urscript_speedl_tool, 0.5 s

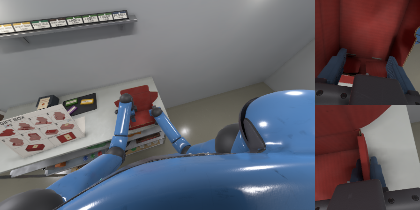R -33 816 460, -14 82 55, 95 -4 30, 14. L -194 750 374, -1 100 0, 28 0 -96, 80. Base. Head -17 58. Camera 846, 0 84 54, 100 0 0

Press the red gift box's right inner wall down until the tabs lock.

speedl(in_tool([0.000, 0.000, 0.000, 0.00, 0.00, 0.00]), a=5) # right
rq_move(228) # right
speedl(in_tool([-0.092, 0.003, 0.006, 0.01, 0.01, -0.02]), a=5) # left
rq_move(61) # left
set_base([0.000, 0.000, 0.000])
set_head([0.00, 0.00])
